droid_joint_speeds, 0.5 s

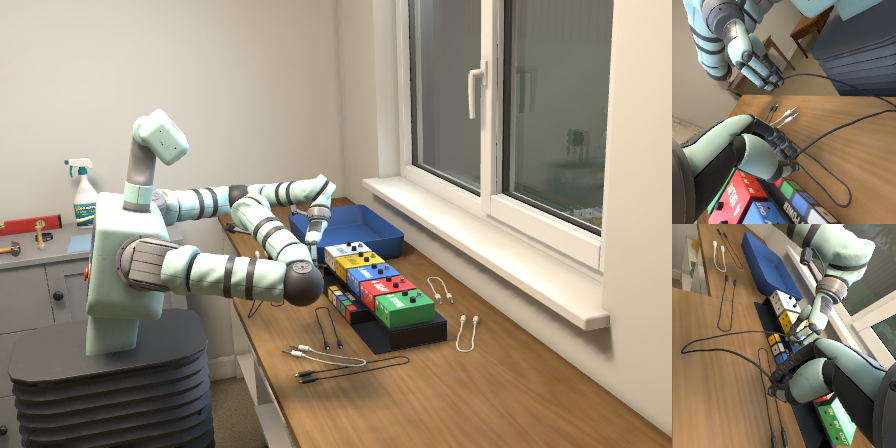R joints 83 45 -49 135 97 -115 103, 412 -20 178, -1 0 -100, 83 56 -1, 5, tips 13 29 105, 19 46 105, 6 47 106. L joints 86 47 -54 85 144 -98 -31, 523 67 147, 0 -1 -100, 42 91 -1, 5, tips 12 -30 104, 20 -46 105, 5 -49 105. Torso joints 155. Base. Camera 58 -1715 804, 27 92 -29, 95 -30 -5

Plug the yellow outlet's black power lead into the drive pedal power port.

[-0.10, -0.28, 0.40, -0.50, 0.39, 0.29, -1.63, 1.00, 0.000, 0.000, 0.000, 0.000, 0.000, 0.000, 0.000, 0.000, 0.000, 0.01, 0.01, 0.00, 0.01, 0.00, 0.00, 0.01, 1.00, 0.000, 0.000, 0.000, 0.000, 0.000, 0.000, 0.000, 0.000, 0.000, -0.003, 0.000, 0.000, 0.000]
